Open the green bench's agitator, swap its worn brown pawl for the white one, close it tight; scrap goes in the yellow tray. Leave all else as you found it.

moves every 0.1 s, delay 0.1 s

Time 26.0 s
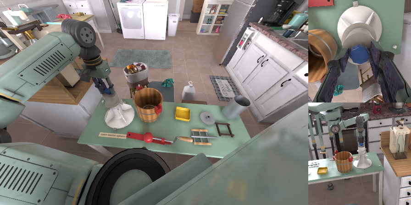C551 R441590342500600500403500525036e405553262

hold
hold
hold
hold
R500500500500497500500
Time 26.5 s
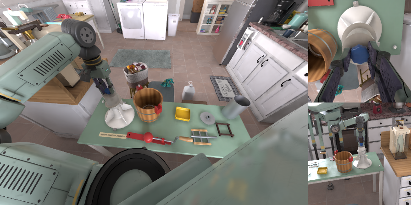C551 R441590342500600500403500524031e405553262

R500500500500477500500
R500500500500456500500
R500500500500444500500
R500500500500443500500e507477493
R500499500500441500500
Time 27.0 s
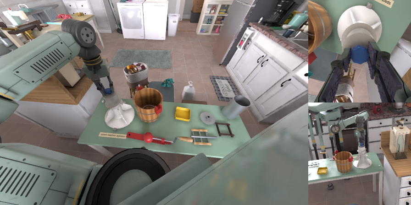C551 R441590342500600500407500464031e406548260

R500499500500441500500e506484496
R500499500500441500500e503493499
R500499500500441500500e500499499
R500499500500442500500e501498500
R500499500500441500500e499503501
